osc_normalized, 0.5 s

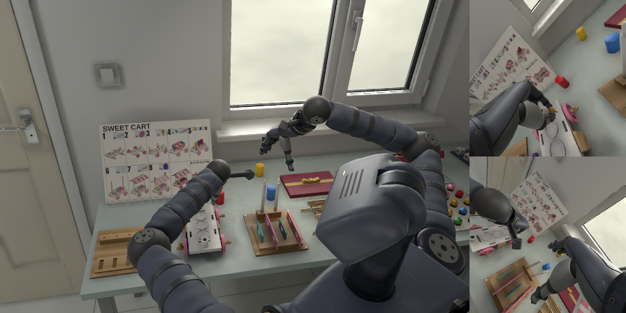R 540 -180 312, 0 0 -100, 99 17 0, 96, tips 15 -12 123, 21 106 124, 4 106 125, -13 107 122, -28 104 102. L 676 -32 118, 8 6 -99, -94 33 -5, 1, tips 15 -35 124, 16 -57 126, 7 -45 63, -10 -42 56, -22 -42 51. Base. Camera -158 381 868, 73 -43 -53, -50 -87 2

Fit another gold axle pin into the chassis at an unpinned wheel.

[0.000, 0.000, 0.000, 0.000, 0.000, 0.000, -1.00, 0.000, 0.000, 0.000, 0.000, 0.000, 0.000, 0.000, 0.000, 0.000, 0.000, 0.000, 0.000, 0.000, 0.000, 0.000, -0.027, -0.141, -0.186, 0.000, 0.000, 0.000, 1.00, 0.000, 0.000, 0.000, 0.000, 0.000, 0.000, 0.000, 0.000, 0.000, 0.000, 0.000, 0.000, 0.000, 0.000, 0.000, 0.000, 0.000, 0.000]
